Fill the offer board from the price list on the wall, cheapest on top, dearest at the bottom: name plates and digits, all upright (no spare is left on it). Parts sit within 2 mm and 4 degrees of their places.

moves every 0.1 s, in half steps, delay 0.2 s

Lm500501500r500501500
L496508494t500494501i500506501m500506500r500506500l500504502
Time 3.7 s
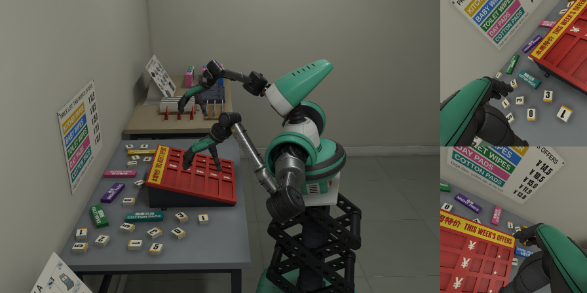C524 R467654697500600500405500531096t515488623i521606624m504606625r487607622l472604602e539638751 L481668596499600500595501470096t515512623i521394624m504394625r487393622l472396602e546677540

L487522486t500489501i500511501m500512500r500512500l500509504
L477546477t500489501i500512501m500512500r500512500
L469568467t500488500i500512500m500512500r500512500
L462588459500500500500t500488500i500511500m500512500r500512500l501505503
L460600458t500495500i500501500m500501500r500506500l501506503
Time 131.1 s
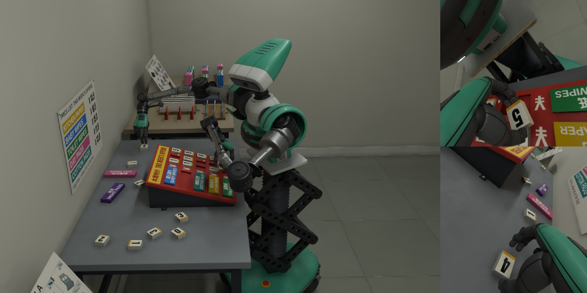C524 R395724793500600500499500400057t515511624i524583625m506583625r490540566l479539559e472660814 L499715697475597500408477468041t515482624i524426625m506426626r490457556l478458551e509686617

L518522543492540502500e458464556
L509520524496522500500e479480533
L502514510500508500500
L500508502502502500500
L500502500
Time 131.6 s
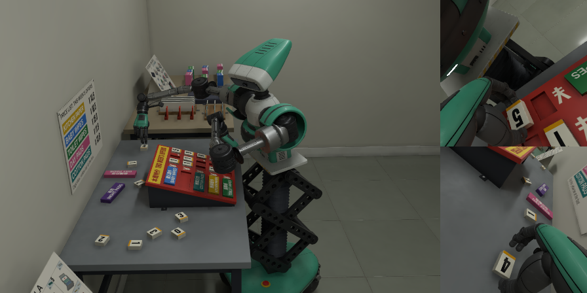C524 R395724794500600500499500400057t515511624i524583625m506583625r490540566l479539559e472660813 L503720707474597500403474500041t515482624i524426625m506426626r490457556l478458551e498679630

hold
hold
hold
L502508504500500502500
L504518508502502502500
L504518508502502502500
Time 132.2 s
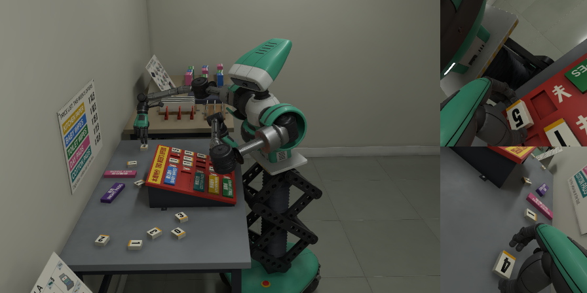C524 R395724793500600500499500400057t515511624i524583625m506583625r490540566l479539559e472660813 L503721708474597501403474501041t515482624i524426625m506426626r490457556l478458551e498679630

L502514506
L502510504
L502510504
L500506502
L498504500
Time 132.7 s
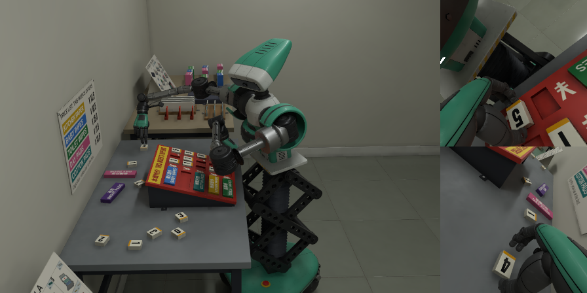C524 R395724793500600500499500400057t515511624i524583625m506583625r490540566l479539559e472660813 L504725709473596502404473501041t515482624i524426625m506426626r490457556l478458551e499681631

hold
hold
hold
R492514492500502500500 Lt500494499i500503499m500503499
R485530487500504500500 L498498498t500501500i500501500m500501500
R488538488 Li500499500m500499500
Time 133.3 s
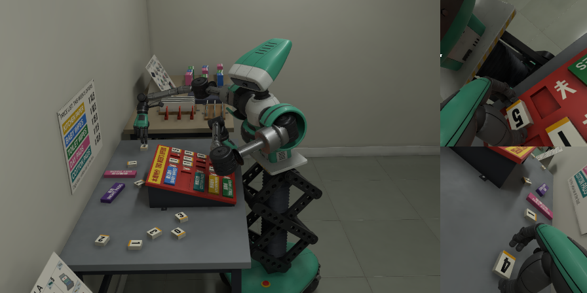C524 R395724793500600500498500400057t515511624i524583625m506583625r490540566l479539559e471660813 L504726709473596502404473501041t515482624i524426625m506426626r490457556l478458551e499681631

R494536496t500503500i500497500m500497500 Lt500501500i500498500m500498500
R498526500t500506500i500495500m500492500 L500494500t500502500i500498500m500498500
R500516500i500495500m500495500 L502490500t500503500i500497500m500497500
Rt500505500i500495500m500495500 L504486500t500503500i500496500m500495500r500502503l500500502
Rt500504500i500495500m500496500 L506486500r500501503l500501503
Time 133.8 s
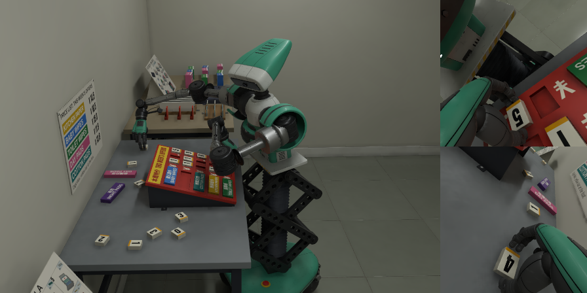C524 R393733792500600500497500400049t515514624i524579625m506578625r490540566l479539559e469664809 L504725709473596502404473501047t515485624i524423625m506423626r490457556l478458551e499681631

Rt500504500 L504484500r500502506l501503504
Rt500503500i500499500m500499500 L502480496500498500500t500499500i500501500m500501499r500502508l501502507
Rt501511499i500497500m500497499r500500498l500500498 L491474484502492498500t500494500i500503500m500504499r500501506l501501505
Rt501518497i499493499m500493498r500500497 L477470471504484498500t500497500i500502500m500503500r500500504l500500504
R500492498t501518496i499491498m500492497l501500497 L454470448506472496500t500495500i500502500m500502500r500500501l500500501
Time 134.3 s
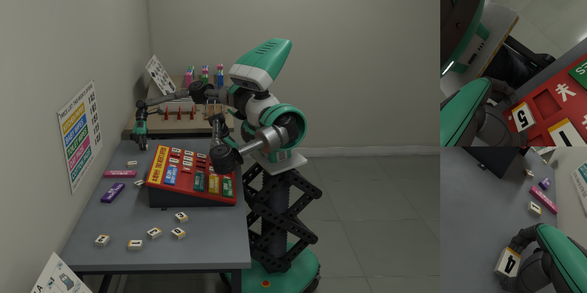C524 R393733792500600500497500400044t515517624i524575626m506575625r490540566l479539559e469664810 L504720709473596502404473500052t515486624i524420625m506419625r490460564l479461557e499679630

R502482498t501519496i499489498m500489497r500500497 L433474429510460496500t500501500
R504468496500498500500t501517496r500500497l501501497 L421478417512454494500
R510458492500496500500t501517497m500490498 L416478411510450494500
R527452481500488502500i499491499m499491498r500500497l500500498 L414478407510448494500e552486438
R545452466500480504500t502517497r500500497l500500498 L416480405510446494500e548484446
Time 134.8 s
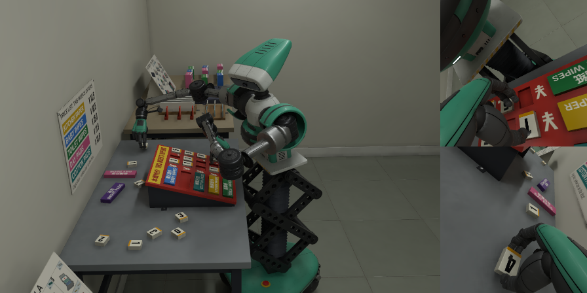C524 R393729791500600500498500400041t515518624i524574625m507574625r490540561l479540555e470662812 L489713692477597502408479467046t515484624i524423625m506422625r490460566l479461559e510678612

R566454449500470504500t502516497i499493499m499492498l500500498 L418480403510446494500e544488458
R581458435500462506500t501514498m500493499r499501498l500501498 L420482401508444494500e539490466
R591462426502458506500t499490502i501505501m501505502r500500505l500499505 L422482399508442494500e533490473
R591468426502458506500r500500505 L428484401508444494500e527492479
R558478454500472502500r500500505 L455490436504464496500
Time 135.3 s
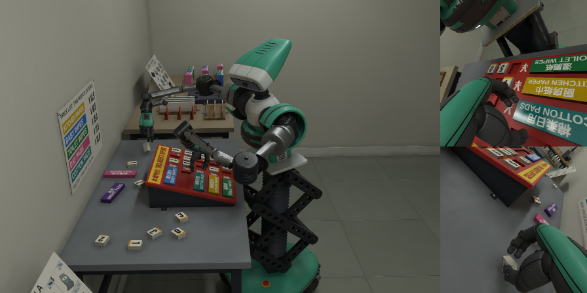C524 R408717779495600500522502403020t516532622i523567624m506567624r490540558l479540552e482658822 L467708666483599501435490425047t515484624i524423625m506422625r490460566l479461559e521675601

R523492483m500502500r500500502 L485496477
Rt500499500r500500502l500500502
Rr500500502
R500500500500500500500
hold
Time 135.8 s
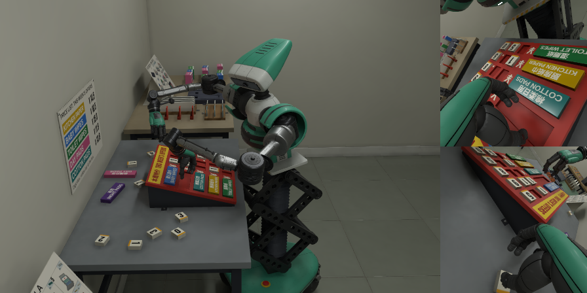C524 R418714770493600500538503407037t515521624i524573626m506573625r490540564l479539559e484658824 L459705655486599501452494412047t515484624i524423625m506422625r490460566l479461559e523674599

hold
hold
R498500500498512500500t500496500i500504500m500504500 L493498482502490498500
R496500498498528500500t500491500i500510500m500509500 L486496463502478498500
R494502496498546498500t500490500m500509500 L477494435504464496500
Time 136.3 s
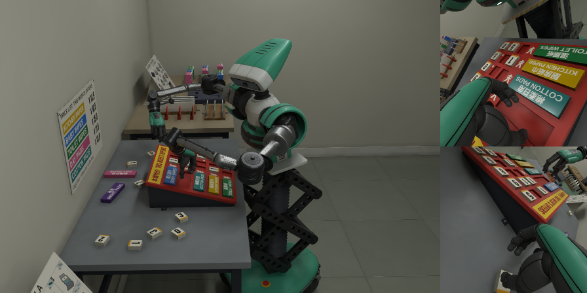C524 R418714770493600500537503407037t515521624i524573626m506573625r490540565l479539559e485658824 L459706655486599501453494412047t515484624i524423625m506422625r490460566l479461559e524674599

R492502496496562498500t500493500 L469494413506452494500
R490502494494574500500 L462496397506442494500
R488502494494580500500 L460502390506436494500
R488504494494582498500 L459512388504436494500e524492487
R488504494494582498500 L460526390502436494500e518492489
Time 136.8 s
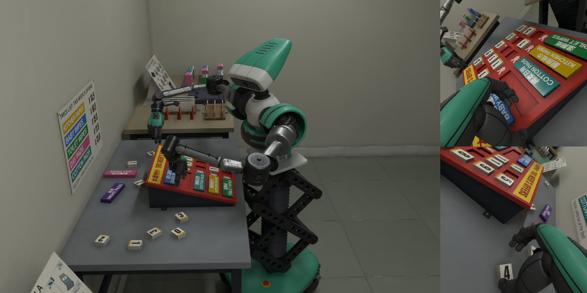C524 R416715769494600501485500401057t515511624i524582626m506583625r490540565l479539559e494661830 L451704633491600501492500400047t515484624i524423625m506422625r490460566l479461559e531673595

R486504495496582500500 L460536392502438494500
R486506495496582500500 L462544393502438494500
R488506492496582500500 L464548399500442494500
R488506492496582498500 L466548409498448494500
R488506492498582498500 L473546429498458496500
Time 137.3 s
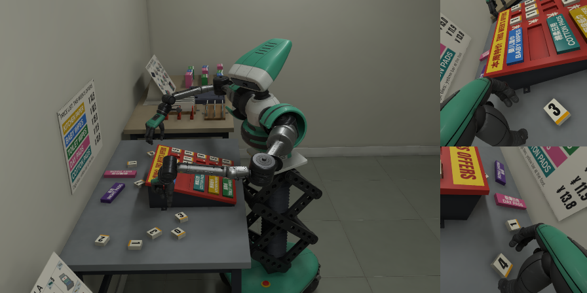C524 R412716768497600500421497439057t515511624i524582626m506583625r490540565l479539559e500662832 L441713604497600501548502412047t515484624i524423625m506422625r490460566l479461559e532674594

R486508493498582498500 L480542453498470498500
R486510493498582498500 L489534474498484500500
R486508493500582498500 L496522490
R488510492500582498500e426484457 L498510498
R488510494500582498500e424480447
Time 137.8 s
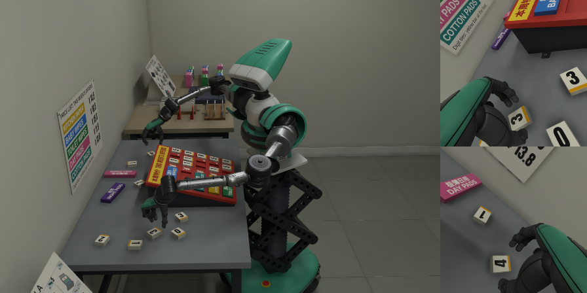C524 R409719766498600499400499509057t515511624i524582626m506583625r490540565l479539559e489661827 L436723590500600501571500430047t515484624i524423625m506422625r490460566l479461559e530676596

R486510497502580498500 L500500500
R488514494502576496500
R492516494502562498500
R494520496502546498500
R496518498502526498500
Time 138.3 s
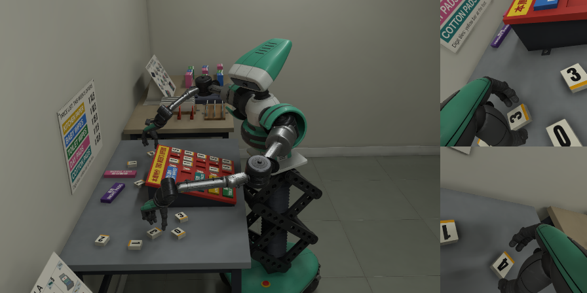C524 R406722765499600499431500572057t515511624i524582626m506583625r490540565l479539559e472658814 L436724590500600500571500429047t515484624i524423625m506422625r490460566l479461559e530676596

R500514500502512498500
R502508500
hold
R500500500
hold
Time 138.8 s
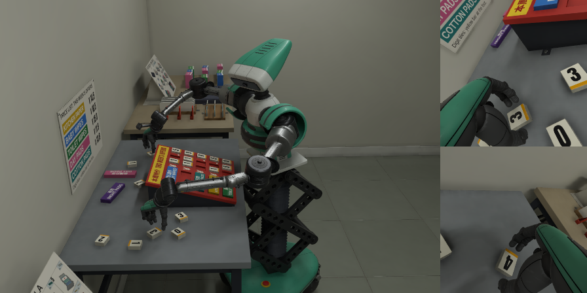C524 R405725764500600500445500583057t515511624i524582626m506583625r490540565l479539559e469659810 L436724590500600500571500429047t515484624i524423625m506422625r490460566l479461559e530676596

R500502504
R501512516
R503522526
R503528522498502500500
R500528512t500504500i500498500m500497500
R500522504t500506500i500495500m500495500e498500498
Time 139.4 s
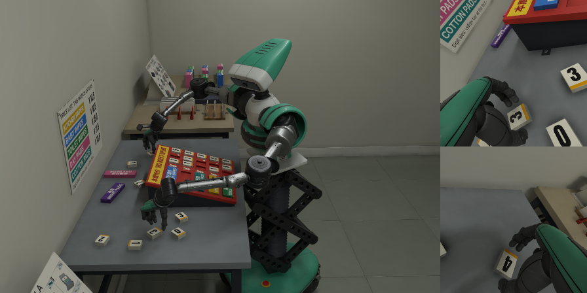C524 R405729768500600500445500583057t515511624i524582626m506583625r490540565l479539559e470660812 L436724590500600500571500429047t515484624i524423625m506422625r490460566l479461559e530676596

R500516500m500495500
Rt500505500i500495500m500495500
Rt500504500i500494500m500495500
Rt500504500m500496500
Rt500503500i500498500m500499500
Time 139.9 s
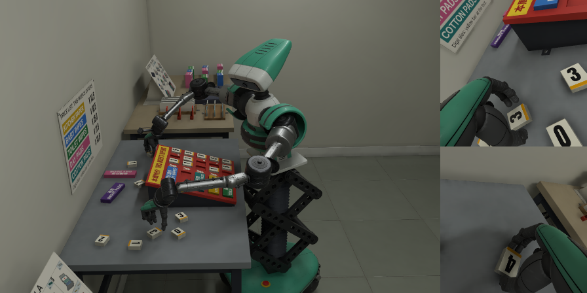C524 R405733769500600500445500584045t515517624i524577626m506577625r490540565l479539559e470660811 L436724590500600500571500429047t515484624i524423625m506422625r490460566l479461559e530676596

Rt501511499i499496499m500497499r500500498l500501498
Rt501518497i499493499m500493498r500500497l501500497
R502492500t501519496i499492498m500492497l501501497
R502482500t501519496i499489498m499490497r500500497l501501497
R502468500500496500500t501517497r500500497
R502458498502490502500t501516497i499490498m500491498l500500498
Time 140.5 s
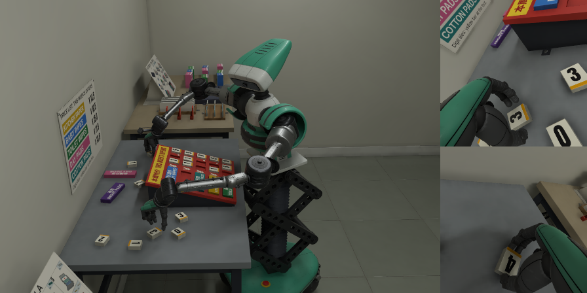C524 R405732769500600500445500584041t515519624i524575626m507575625r490540563l479539556e470660812 L436724590500600500571500429047t515484624i524423625m506422625r490460566l479461559e530676596

R508448490502478502500t501515497r500500497l500500498
R513444481500462502500t501515497i499492498m500492498l500500498
R521444473500444504500t501514498i499493499m499493499r500501497l500501498
R525446467502430506500l500501498
R529448465502422506500
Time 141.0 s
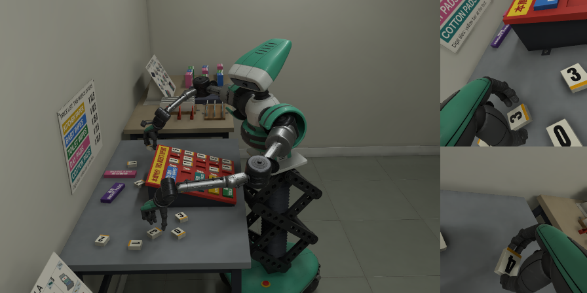C524 R407720766499600500428499570041t515518624i524574625m507574625r491540559l479540553e476658818 L436724590500600500571500429047t515484624i524423625m506422625r490460566l479461559e530676596

R531448463502420504500t501514498i500493499r499501499l500501499
R533448463504418504500t501513498m500494498
R535450463504418506500t501512498r499501499
R537454463504420506500i499494499r500502499
R541460462504420504500t501511498
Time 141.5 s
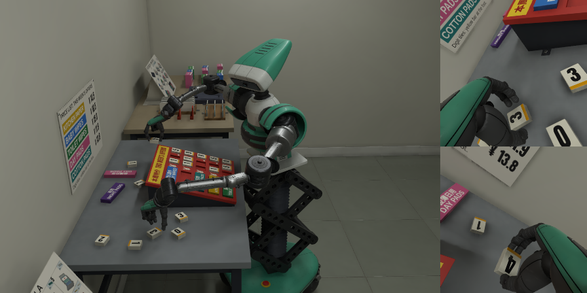C524 R415706756494600501400494504041t515518625i524574625m506574625r490542557l478542551e490659827 L436724590500600500571500429047t515484624i524423625m506422625r490460566l479461559e530676596

R543470462506420504500m500495499
R545480462506420506500t501513498m500494499
R549490462508420504500t501515497i500493499
R553496462508418504500m500493498
R557500462508418504500
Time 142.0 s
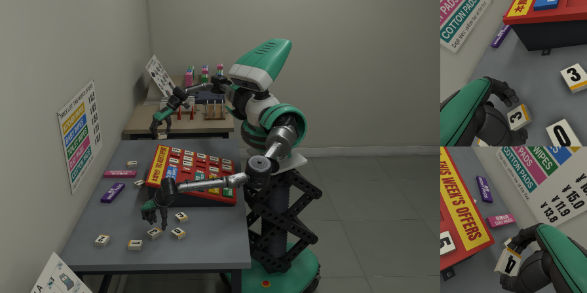C524 R426698745488599501424492436042t515518624i523574625m506574625r490543556l478542551e497660831 L436724590500600500571500429047t515484624i524423625m506422625r490460566l479461559e530676596

R559502462510420504500t501514498
R563508461512420502500
R567512461512420502500
R571516461512420502500e461486480
R574518459514420501500e455480474 Le498494502
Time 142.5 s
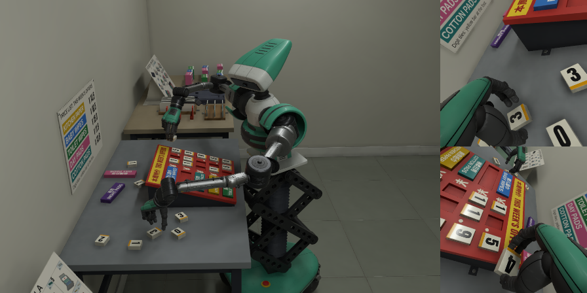C524 R441699735483599501488499401041t515518624i524574625m506574625r490543556l478542551e493659829 L436724590500600500571500429047t515484624i524423625m506422625r490460566l479461559e530676596

R578520459514420503500e447476468
R582524461516420503500t501513498m500494499
R582522461516420503500
R584522461518420503500
R589522462518422503500e429470425
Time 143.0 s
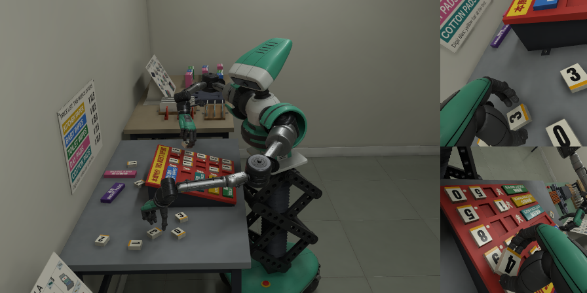C524 R461704725479598500558513419041t515518624i524574625m506574625r490543556l478542551e479654819 L436724590500600500571500429047t515484624i524423625m506422625r490460566l479461559e529675596

R589524462518424503500t501512498i499494499
R581526465516428503500
R573530467516436503500
R553532476512452502500
R531532485508470502500e476496439
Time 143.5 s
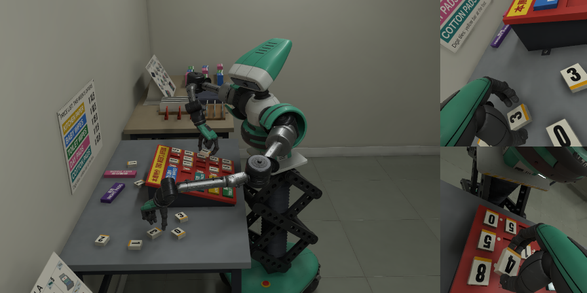C524 R483710715475597500595524479041t515518624i524574625m507574626r490543556l478542551e461648795 L436724590500600500571500429047t515484624i524423625m506422625r490460566l479461559e530676596

R514526493502486500500
R502518498500494500500
hold
R500502500
hold
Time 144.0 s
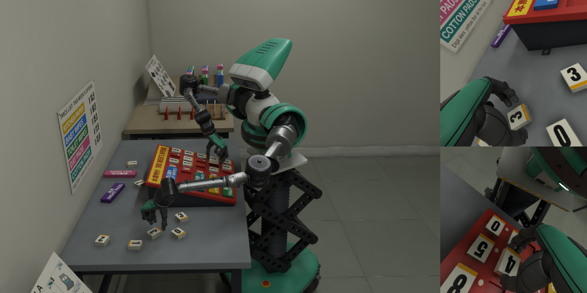C524 R489717712474597500597526500041t515518624i524574625m507574626r490543556l478542551e457649786 L436724590500600500571500429047t515484624i524423625m506422625r490460566l479461559e529676596

hold
R502506498498502500500
R502512496
R502514494498500500500
R502512494
R502510496
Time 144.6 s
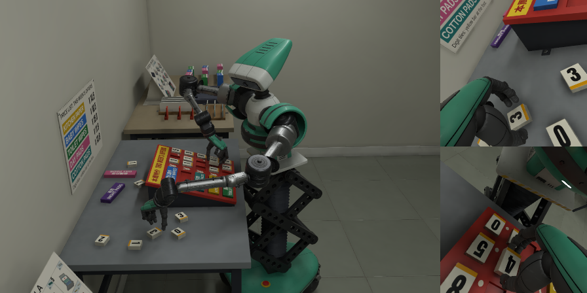C524 R489719711474597499597526499041t515518624i524574625m507574626r490543556l478542551e457650786 L436724590500600500571500429047t515484624i524423625m506422625r490460566l479461559e529676596

R502510498
R500508500
R498508502
hold
hold
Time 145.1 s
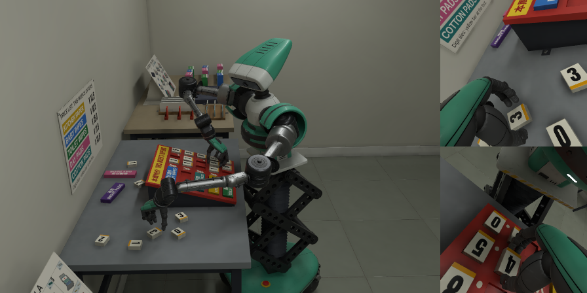C524 R489722710474597499597526499041t515518624i524574625m507574626r490543556l478542551e456651785 L436724590500600500571500429047t515484624i524423625m506422625r490460566l479461559e529676596

hold
R498498500t500506499i500497500m500497499 L486510499
R496498500t499500500i500499500m500499500 L474522497500502500500
Rt500499500i500501500m500501500 L478528499
R496498500t500498500i500502500m500502500 L490526498t500497500i500503500m500502500
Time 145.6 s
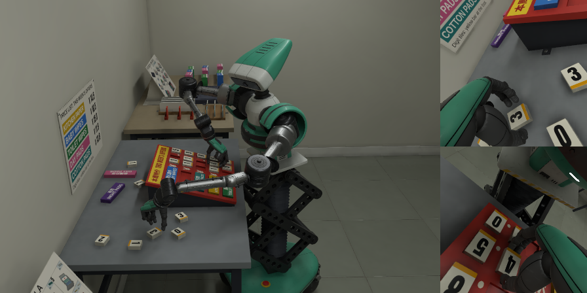C524 R489722711474597499597526499042t515517624i524575626m507575626r490543556l478542551e456651785 L434726590500600500571500429047t515484624i524423625m506422625r490460566l479461559e525676599

R500494500t500498500i500502500m500502500 L498520498t500492500i500505500m500508500
R502490500t500497500i500502500m500502500 L500514500t500494500i500505500m500507500
R504486500t500497500i500503500m500502500 Lt500496500i500505500
R504484500i500502500m500503500r500499502l500499501 Lt500496500i500505500m500504500
R504484502t500499500m500502500r500496503l500500503 Lt500498500i500501500m500501500
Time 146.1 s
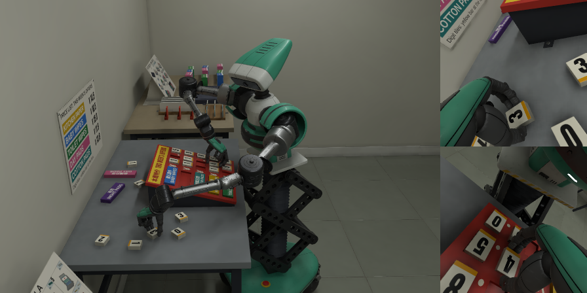C524 R489721710474597499597526499048t515515624i524578626m507578626r490543556l478542551e456651785 L432731589500600500570500429035t515478624i524427625m506429625r490460566l479461559e523678601

R500482502500502500500t500498500i500502500m500502500r500499505l500499504 L500500500t501491498i499503499m500504499r500500498l500500499
R486472501498506498500t500497500i500503500m500503499r500499503 Lt501484496i499506498m500507497r500500497l501500497
R466462501498512498500t500498500r500501505l501498505e511484524 L500498500t501482495i499508498m500508497
R434460503496520496500r500499505e516490539 L500492500t501482496i499510498m500510497r500500497l501499497
R408462504494528494500r500499505e518502541 L500482502t501483496r500500497l501500497
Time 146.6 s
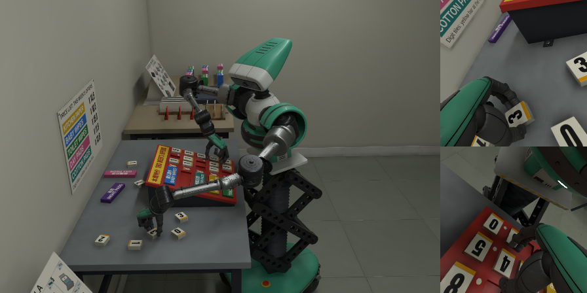C524 R487715711475597499597525496055t515511624i524582626m507582625r490541561l478541555e458648789 L432731589500600500570500429031t515476624i523430625m506430625r490460564l479461558e523678601

R388462504492534494500r500500502l500500502e518504537 L502470506500502500500
R380464505492536494500r500500501l500500501e513502525 L504460512r500500497l500500498
R376466505492538494500e509502518 L511450530500506502500
R374468505494540494500e502500504 L520444551500510504500i499508498m499509497r500499497l500499498
R374470505494542494500e498500496 L529440573500514504500
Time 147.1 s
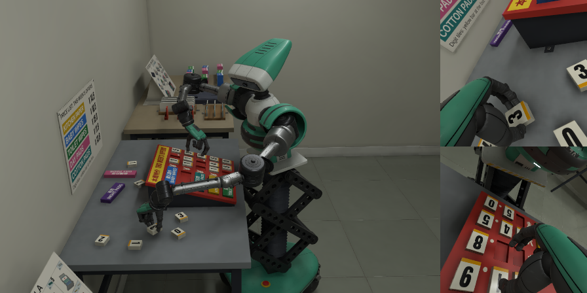C524 R460705712480598499593519467057t515511624i524582626m507583625r490540566l479539559e462649798 L432724591500600500569500428031t515476624i523430625m507431625r491460560l479461554e526676598

R376474505494544494500e494502488 L536440591500518506500
R374482505492548494500e491504484 L538442601500520506500t501483496m500508498r499499498l500499499
R372488505492552492500e487500475 L540444604502520506500
R372498505494556492500 L540450606502520506500e525486487
R376510505496558492500 L540460606500520506500
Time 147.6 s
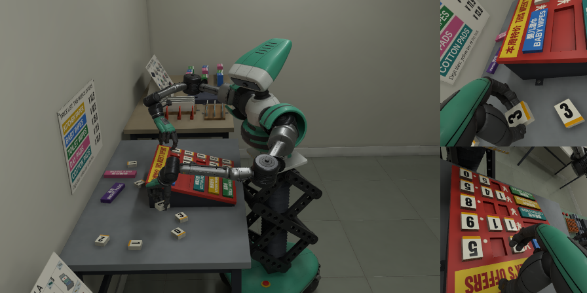C524 R427698713487599499572509431057t515511624i524582626m507583625r490540566l479539559e460649794 L441709613494600499558502418031t515476624i523430625m506431625r490459557l479459552e538673592

R384530505496560492500 L542472610500520506500t501484496r500498499l500499499
R394552504496562492500 L545488614500522506500
R408574504498560492500 L545500614500522506500m499508497
R420584503498556494500e489532470 L545506616498522506500
R440582502500544496500e491530472 L545510616498522506500
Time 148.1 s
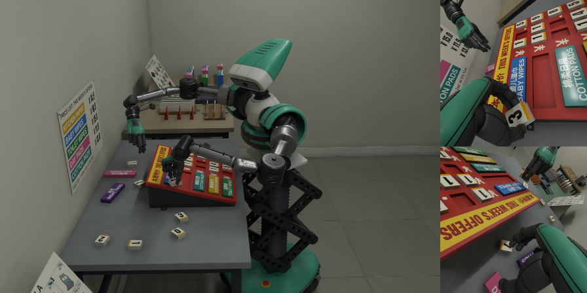C524 R396706715496600500526501404057t515511624i524582626m507583625r490540566l479539559e456656784 L452702642488599499541504409031t515476624i523430625m507430625r490457556l478458551e541672591

R458570502500532498500e493530476 L545510616498522506500
R478552499500518498500e495526482 L545512614498522506500
R492532498e498514490 L547512616498522508500
R500516498500502502500 L547512616498522508500
L545510614496522508500e443506532
